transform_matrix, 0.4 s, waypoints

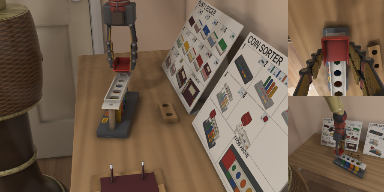R 392 -350 902, 0 0 -100, 85 -53 0, 53. Base. Camera -9 -1383 1302, 38 82 -43, 90 -43 -3
matrix: 0.528 0.849 0.002 0.392 0.849 -0.528 0.003 -0.350 0.004 0.000 -1.000 0.902; gripper: 0.053
base: 0.000 0.000 0.000

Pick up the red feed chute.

matrix: 0.531 0.847 0.003 0.394 0.847 -0.532 0.003 -0.350 0.004 0.001 -1.000 0.891; gripper: 0.044
